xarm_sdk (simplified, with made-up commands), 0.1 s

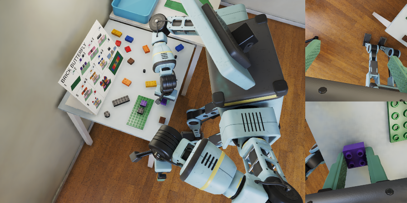R 313 -76 767, 0 0 -100, 94 -35 0, 30. L 386 355 1176, 0 0 -100, 0 -100 0, 110. Base. Camera 458 553 2023, -6 -45 -89, -100 2 5
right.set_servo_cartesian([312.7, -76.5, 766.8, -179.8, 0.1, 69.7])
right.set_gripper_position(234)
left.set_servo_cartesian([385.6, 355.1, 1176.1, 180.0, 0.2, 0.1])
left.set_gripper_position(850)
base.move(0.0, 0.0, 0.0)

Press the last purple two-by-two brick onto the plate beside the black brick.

right.set_servo_cartesian([330.0, -65.1, 791.8, -179.9, 0.2, 69.7])
right.set_gripper_position(134)
left.set_servo_cartesian([385.5, 355.1, 1176.2, 180.0, 0.1, 0.1])
